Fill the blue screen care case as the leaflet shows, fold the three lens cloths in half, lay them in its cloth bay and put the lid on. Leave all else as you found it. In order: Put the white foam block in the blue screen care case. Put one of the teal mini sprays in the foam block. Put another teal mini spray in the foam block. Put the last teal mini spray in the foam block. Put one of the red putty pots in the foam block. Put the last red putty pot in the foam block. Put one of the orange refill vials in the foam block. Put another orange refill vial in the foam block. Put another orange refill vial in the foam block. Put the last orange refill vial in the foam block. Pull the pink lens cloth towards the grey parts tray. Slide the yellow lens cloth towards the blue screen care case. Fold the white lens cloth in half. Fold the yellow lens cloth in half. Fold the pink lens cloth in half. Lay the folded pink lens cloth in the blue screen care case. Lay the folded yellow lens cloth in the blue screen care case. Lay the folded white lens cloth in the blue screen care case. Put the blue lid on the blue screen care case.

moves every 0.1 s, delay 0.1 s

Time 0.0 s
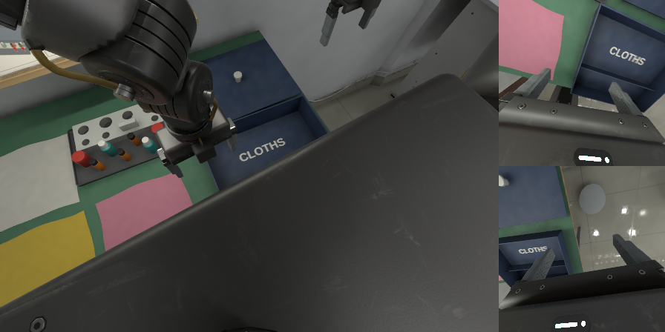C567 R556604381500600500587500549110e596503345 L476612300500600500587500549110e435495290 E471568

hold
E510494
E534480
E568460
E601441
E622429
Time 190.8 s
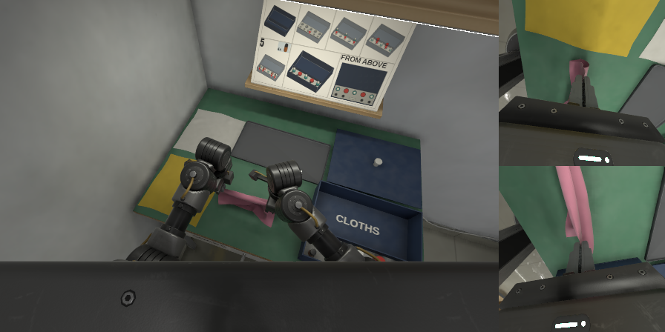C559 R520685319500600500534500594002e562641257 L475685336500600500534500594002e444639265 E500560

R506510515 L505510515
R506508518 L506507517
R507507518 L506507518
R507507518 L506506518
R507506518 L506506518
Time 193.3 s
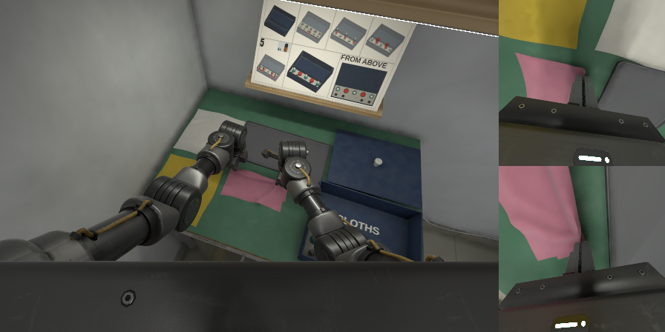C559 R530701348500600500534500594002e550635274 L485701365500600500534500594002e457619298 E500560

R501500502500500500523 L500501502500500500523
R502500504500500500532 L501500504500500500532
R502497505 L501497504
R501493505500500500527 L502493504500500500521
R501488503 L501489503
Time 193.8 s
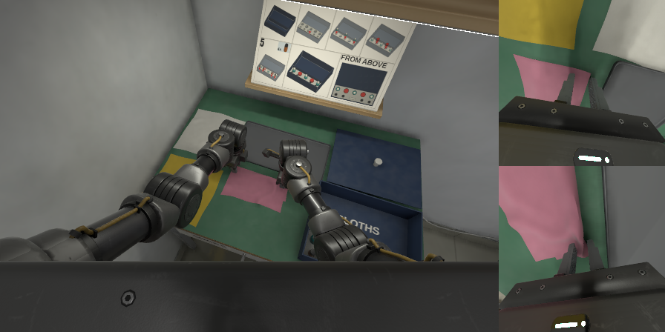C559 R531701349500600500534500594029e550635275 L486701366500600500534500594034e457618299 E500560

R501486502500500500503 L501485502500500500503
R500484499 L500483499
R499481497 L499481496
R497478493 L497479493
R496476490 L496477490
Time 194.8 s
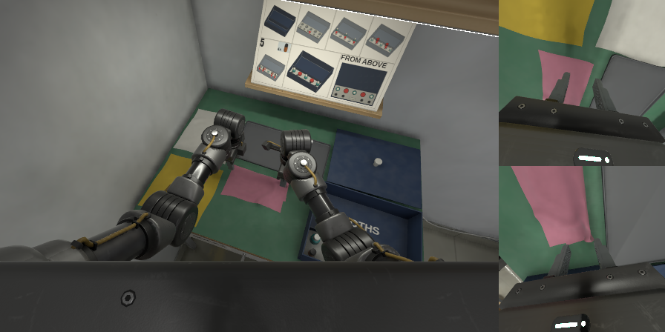C559 R530685346500600500534500594044e554636273 L484685363500600500534500594044e454625291 E500560

R499500500
hold
R500502500 L501502500
R500509500e502508502 L501509500e499509501
R500517500e502517502 L500517500e499518500
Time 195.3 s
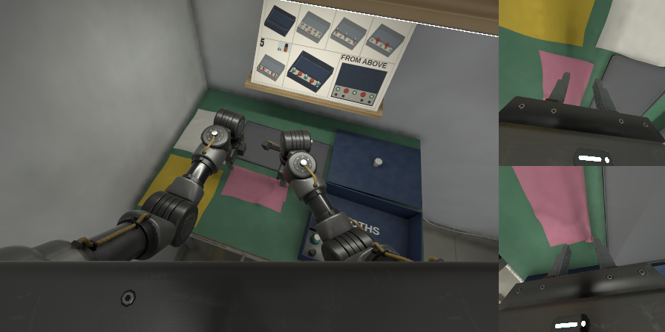C559 R530685346500600500534500594044e554636273 L484685363500600500534500594044e454625291 E500560

R500522500e502524502 L499523500e499525499
R500519501e501521501 L500520500e500522500
R500513500e501514500 L501513500e500514500
hold
L500500500
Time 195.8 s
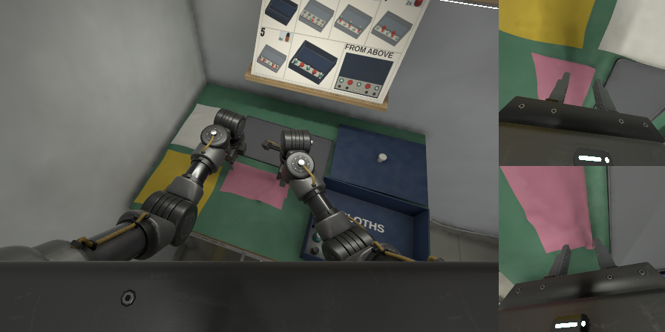C559 R530685345500600500534500594044e554636273 L484685362500600500534500594044e454625291 E500560

hold
hold
R500501500
R498504496
R495508490
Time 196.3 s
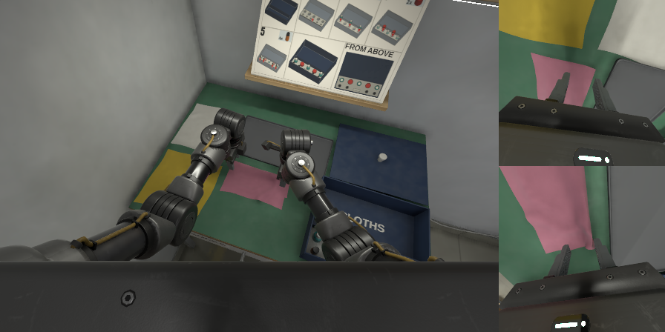C559 R530685345500600500534500594044e554636273 L484685363500600500534500594044e454625291 E500560

R491512484
R489515481500500499500
R490514483
R492512486
R496508491
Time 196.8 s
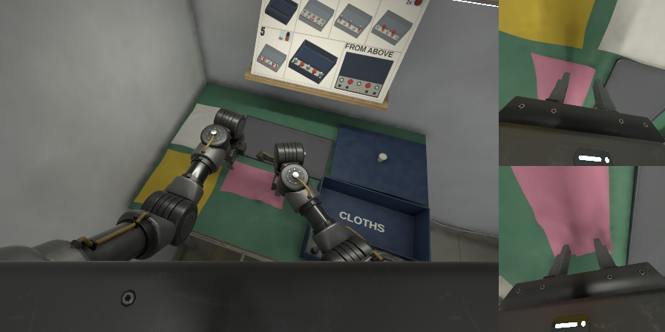C559 R526691338501600500534500594044e554638268 L484685363500600500534500594044e454625291 E500560

R498506495
R499504498
R499504499
R499504499
R500504499
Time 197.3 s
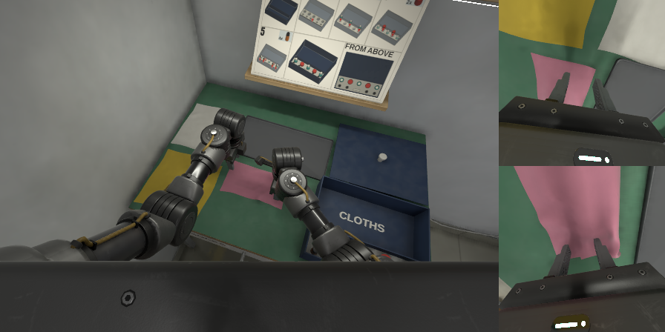C559 R525694336501600500534500594044e553638266 L484685363500600500534500594044e454625291 E500560

R500503499
R500503500
R500502500500500500497
R500502500500500500509
hold
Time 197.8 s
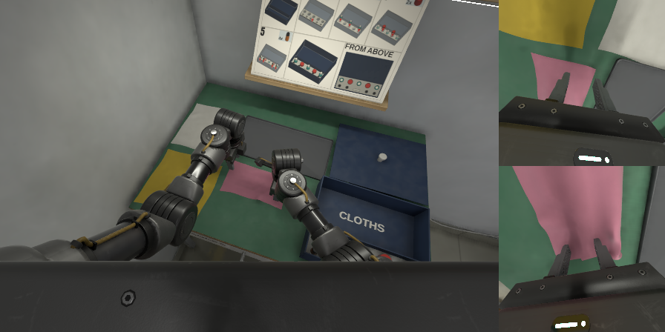C559 R524695336501600500534500594042e553638266 L484685363500600500534500594044e454625292 E500560

hold
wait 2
R499502497
R498502495
R498502492
R498502491
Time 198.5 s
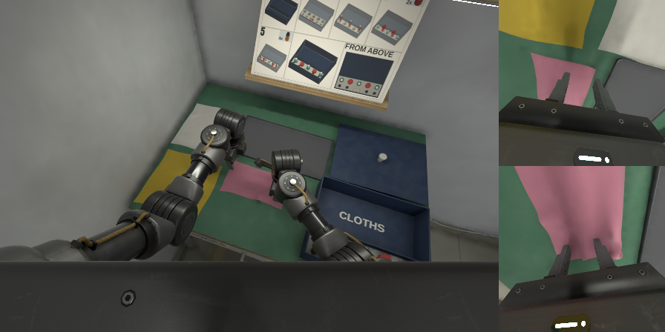C559 R524695336501600500534499594044e553639265 L484685363500600500534500594044e454625291 E500560

R498502491
R498502492
R498502492
R498502491
R498502491
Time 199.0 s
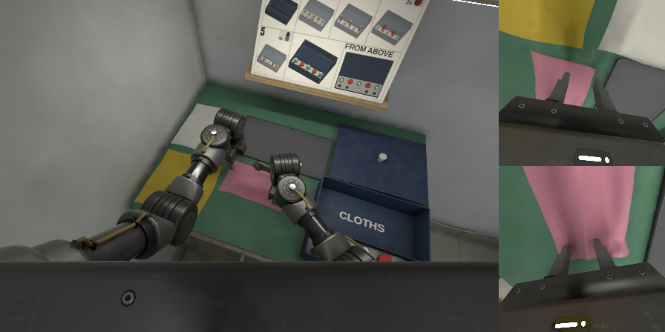C559 R523695332501600501534499594044e554639263 L484685363500600500534500594044e454625291 E500560

R498502491
R498502492
R498502492
hold
R499502496
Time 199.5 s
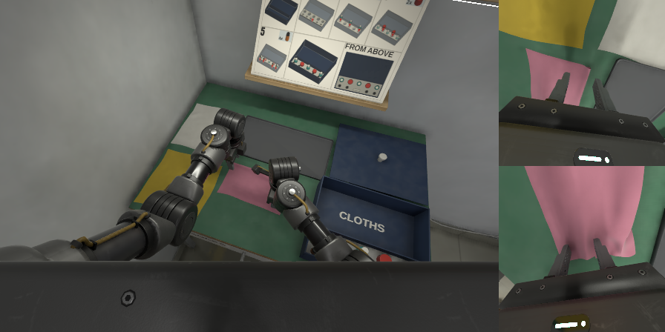C559 R522695329501600501534499594044e555640261 L484685363500600500534500594044e454625291 E500560

hold
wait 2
R500496498 L501501500500500500497
R500491499 L502502501500500500494
R501484503 L504503502
R503481510 L505504503500500500492
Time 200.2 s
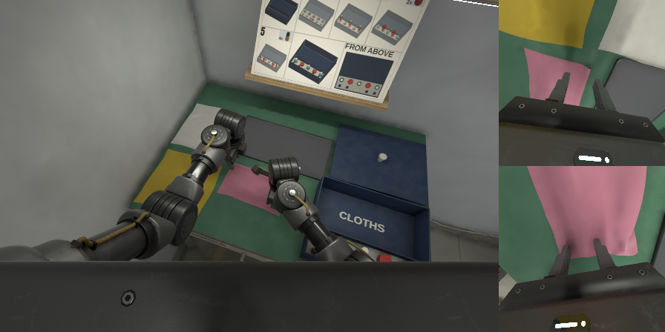C559 R522693329501600500534500594044e556640260 L485685363500600500534500594044e454625292 E500560

R507486522 L504504502
R510493533 L503505502
R512498540 L503505502
R511499539 L503506502
R510503532 L502507501
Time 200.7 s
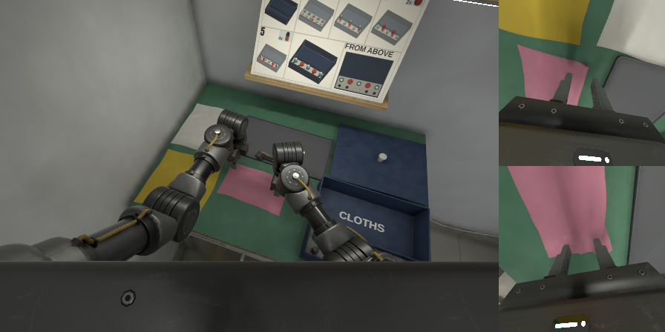C559 R525688340500600500534500594044e554638269 L486688364500600500534500594036e455623293 E500560

R506507521 L501509500501500500497
R504511510 L501509499
R501511504 L500509499
R500507500
hold
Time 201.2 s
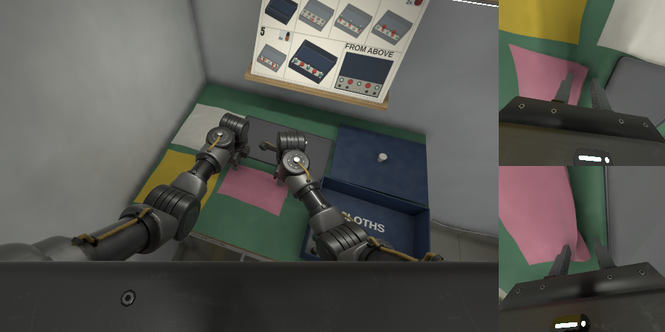C559 R528691349500600500534500594044e551634276 L487692364500600500534500594033e456622294 E500560

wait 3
R500500500
hold
hold
R499505498 L500505500
R499509496 L500509499
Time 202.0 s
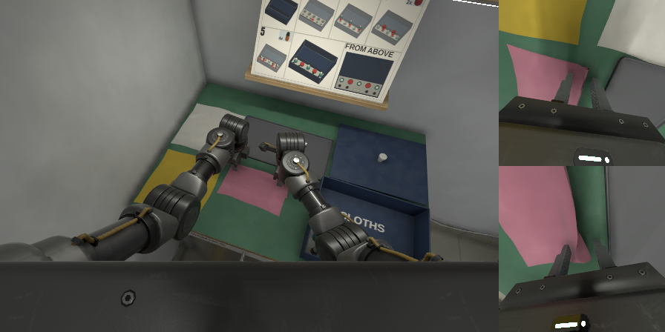C559 R528692349501600500534500594044e551635276 L487692364500600500534500594033e456622294 E500560

R499509496 L499509495
R500505498 L498504493
L498501493
hold
hold
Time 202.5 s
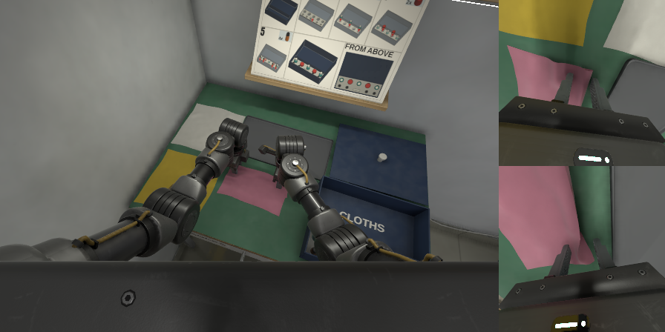C559 R528695348500600500534500594043e550635275 L487695362500600501534499594033e455624293 E500560

hold
R500502500500500500496 L499501500499500500497
R500502501500500500491 L499501499500500500494
R501502502 L499501498
R501502503500500500491 L499502498500500500496
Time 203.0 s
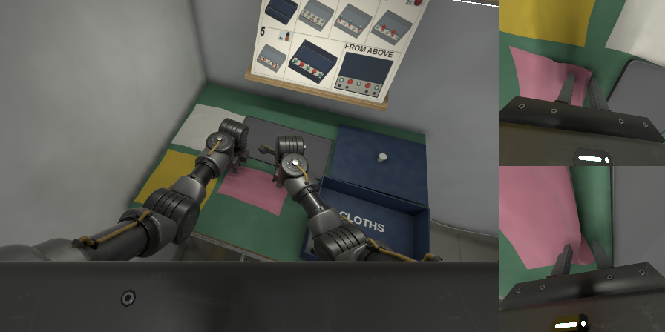C559 R528695348500600500534500594035e550635275 L486695362500600500534500594027e455624293 E500560

R502502503 L499502498
R502501503501500500494 L499502498500500500496
R502501503
R501502503501500500494 L498502497500500500496
R501502503
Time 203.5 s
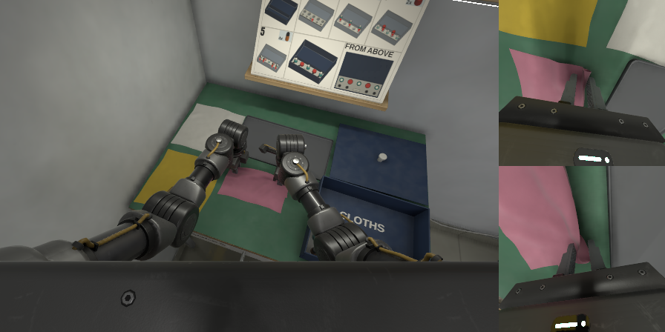C559 R528695349500600500534500594019e550635276 L486694361500600501535499594017e455625291 E500560

R501502503500500499494 L498502497499500500495
R501502503 L499502498
R502502503500500500493 L499502497499500500494
R502502504501500500493 L498502496499499500494
R502502503 L498502495499499500495
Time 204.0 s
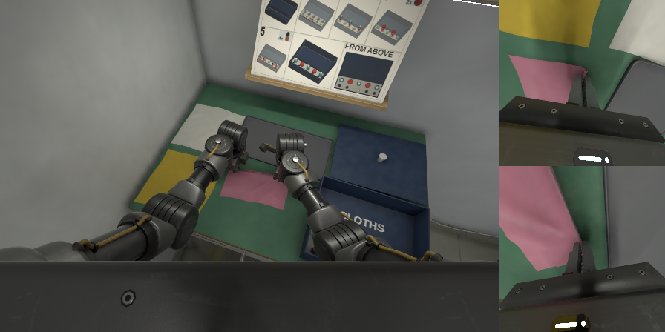C559 R528695350500600500534500594004e549634277 L486695360500600501535499594005e454626290 E500560

hold
hold
hold
hold
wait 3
Re504501499
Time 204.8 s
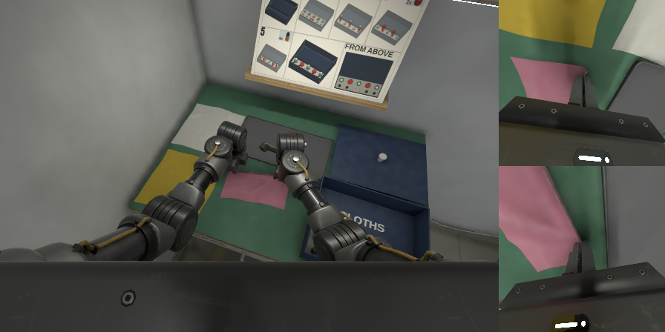C559 R528695351500600500534500594004e549634277 L486694359500600500534500594002e454626289 E500560

hold
Re507501500
hold
Re507500503
hold
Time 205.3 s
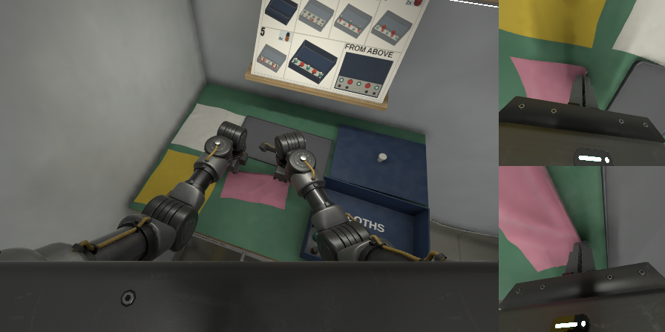C559 R528695351501600500534500594004e551634277 L486695359500600500534500594002e454626289 E500560

Re506498507
hold
Re505496511
R501502501e505495512
Re507494515
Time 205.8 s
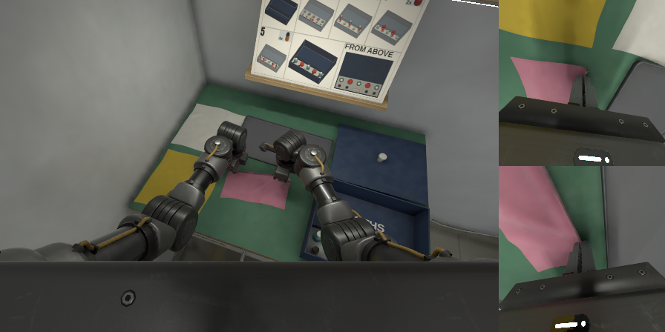C559 R528695351501600500534499594004e553633279 L486694359500600500534500594002e454626289 E500560

Re507493515
Re508492516
Re509490518
Re510489520
Re512488521
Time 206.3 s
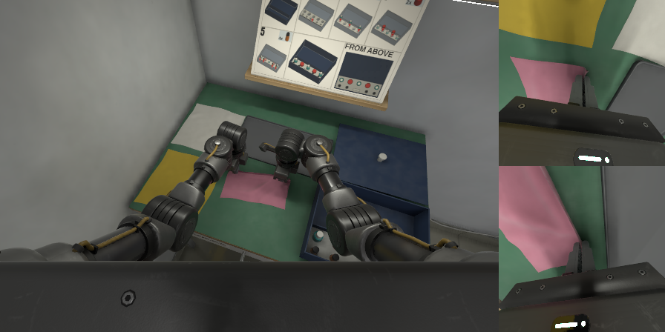C559 R528695351501600500534499594004e557630286 L486695359500600500534500594002e454626289 E500560

Re513487522
Re515485522
Re515484522
Re516483522
Re515483521
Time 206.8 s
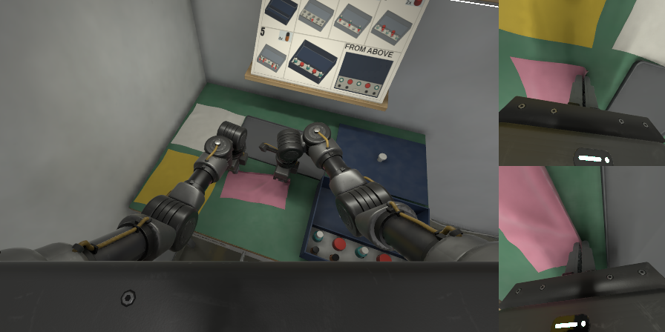C559 R528695351501600501534499594004e562624296 L486695359500600500534500594002e454626289 E500560

Re514483521
R501500500e512485517 L499500499
R500495498 L498495499
R497489499501500501500e506490509 L498490499
R493484499501500501495e512478520 L499487498
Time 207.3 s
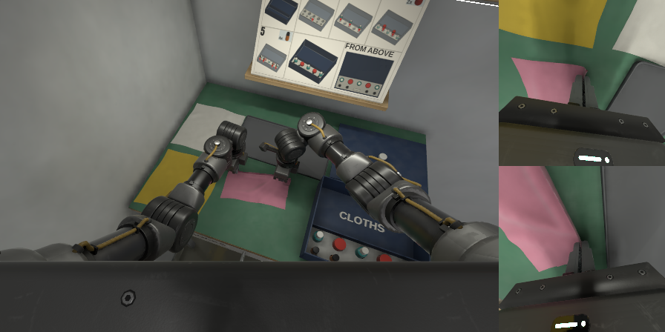C559 R528693350500600500534499594003e568617303 L485693358500600500534500594002e454627288 E500560

R498485495500500500500e518467529 L500486497
R502488491e515474522 L501487498
R502488490e511483513 L500486498
R495481484500500500500e511481514 L498480491502500500500
R490473476503500499500e513471520 L494474483504500499500
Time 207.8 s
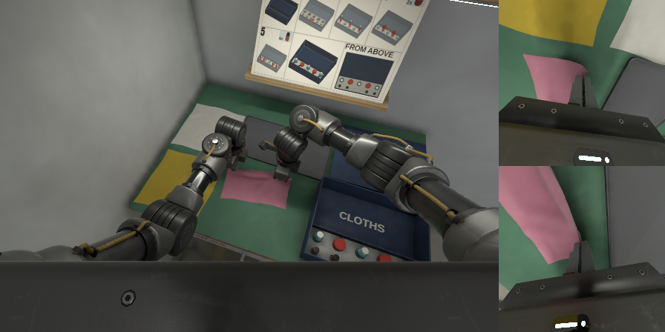C559 R527687347500600501534499594002e574608312 L485687357500600500534500594002e453628287 E500560

R488467465505500498500e511463524 L490468475505500498500
R486465460505500498500e502459525 L488466472506500498500
R488468461505500497500e492459525 L488468470506500498500
R489472465505500497500e483460523 L490472471506500498500e483514471
R491477471505500497500e478465520 L490477474505500498500e484512474
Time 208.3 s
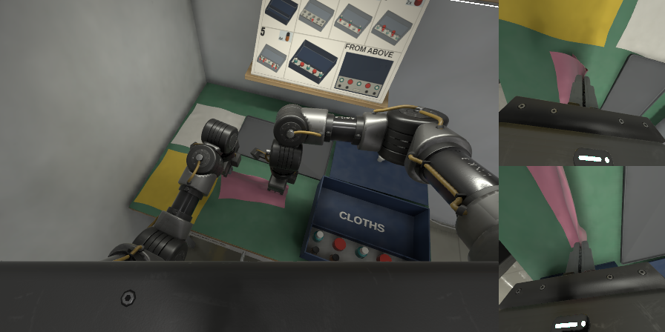C559 R521672332503599510534489593002e577592322 L481672346503599510534490594002e448635274 E500560

R491480476504500498500e476469516 L492481477505500498500
R493485482503500498500e478477511 L493487482504500499500
R495490488502500499500e483483507 L496491488
R498495494 L498495494501500500500
R499498498501500500500 L500498498
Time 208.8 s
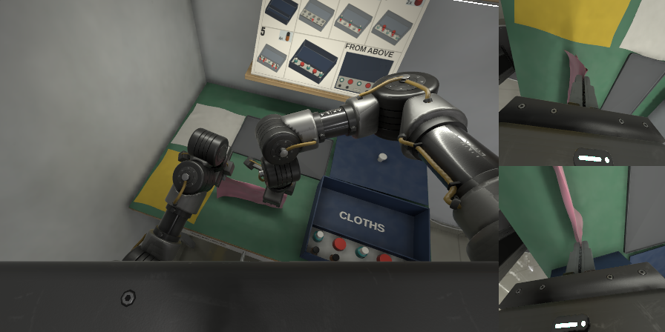C559 R518665323506599516534483593002e568579329 L478665337505599516534483593002e442639264 E500560

R500500500
hold
hold
hold
hold
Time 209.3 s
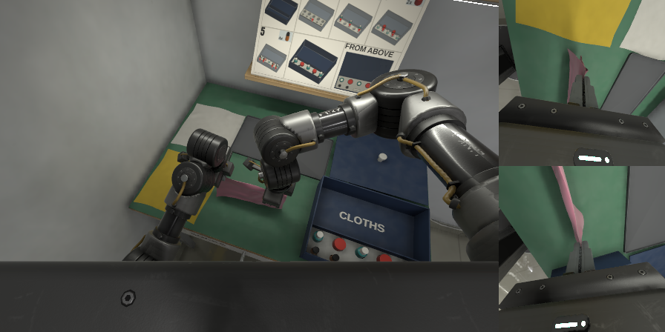C559 R518665322506598516534482592002e567578329 L477665337506599516534483593002e442639264 E500560

hold
hold
hold
hold
hold
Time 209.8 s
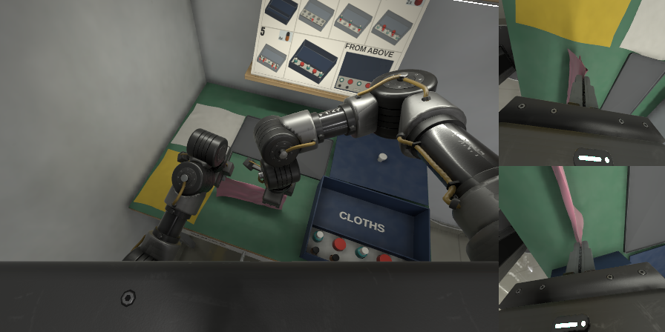C559 R518665322506598516534482592002e567578329 L477665337506598516534483593002e442639263 E500560

hold
hold
hold
hold
hold
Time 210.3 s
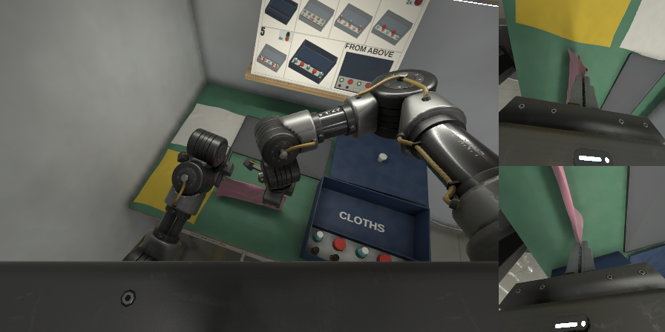C559 R518665322506598516534482592002e567578329 L477665337506598516534483593002e442639263 E500560

hold
hold
R500506500e499500500 L500506500
R500512500e498501500 L500513500
R500521500e496503499 L500522500
R501528501e496506498 L500528501
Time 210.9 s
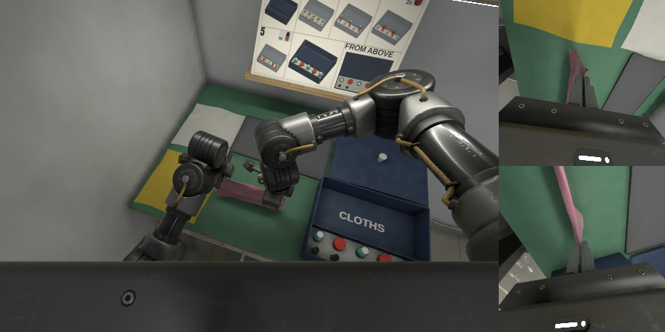C559 R518668322506598516534482592002e566578329 L477668337506599516534483593002e441639263 E500560

R503536505e500513495 L501535505
R505539512 L504539512
R509537525497500501500 L509537525498500501500
R513531537495500502500 L514531537495500502500
R516523543494500503500 L516523543494500502500
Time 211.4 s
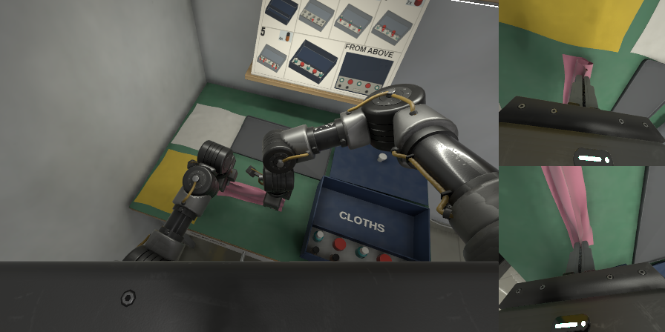C559 R520684329507599514534485593002e567584327 L480684343505599514534485593002e442639264 E500560

R516518542495500503500 L516518542495500501500
R513512536497500502500 L513511535
R510508529e499498501 L511507529
R507505521 L507504521500500500500
R505503515 L505503515
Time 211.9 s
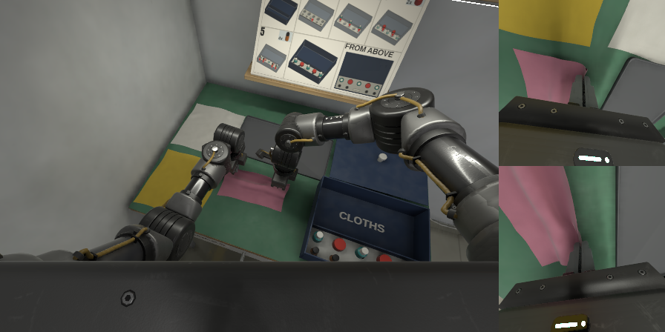C559 R527691346503600508534491594002e571586326 L486692360503600508534491594002e452630283 E500560

R503502508 L503501509
hold
hold
hold
hold
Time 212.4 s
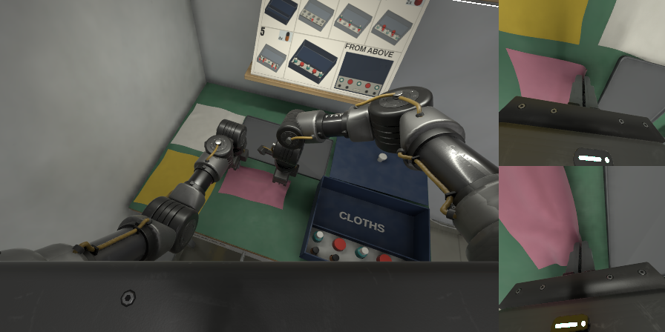C559 R528692349503600508534491594002e571585326 L487692363503600508534491594002e454627288 E500560

hold
hold
R499496497501500500500 L499496497501500500500
R498491494502500500500 L498491494502500500500
R496484489503500499500 L496484489503500499500
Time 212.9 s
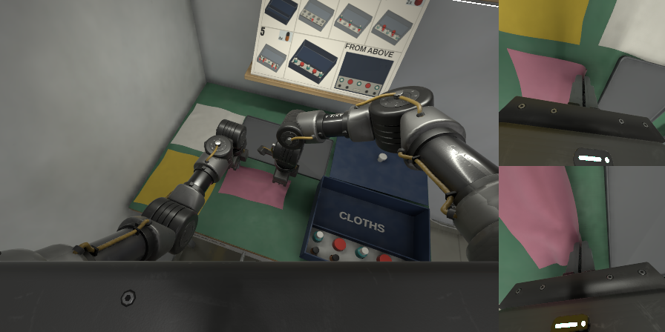C559 R527691348503600509534491594002e571585326 L487691363503600509534491594002e454627288 E500560

R495479485503500498500 L495479485503500499500
R493473482504500498500 L493473481504500498500
R492469479505500498500 L492469478505500498500
R491467475506500498500e494485506 L491468474506500498500
R490468471506500498500e486483507 L490469471506500498500
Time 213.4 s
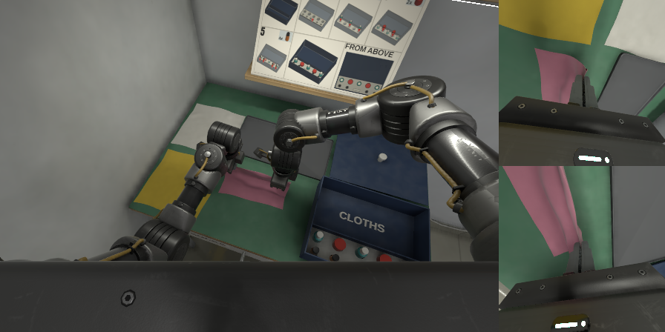C559 R525680340506599516534483593002e573581328 L484680355506599516534483593002e449633277 E500560

R489473469506500497500e475481508 L489474469505500498500
R487478468505500498500e464476508 L488478468505500498500
R487482467504500498500e456473507 L487482467504500499500
R488485467504500498500e450473504 L487485467504500499500
R490488470504500498500e453482500 L489488470504500499500
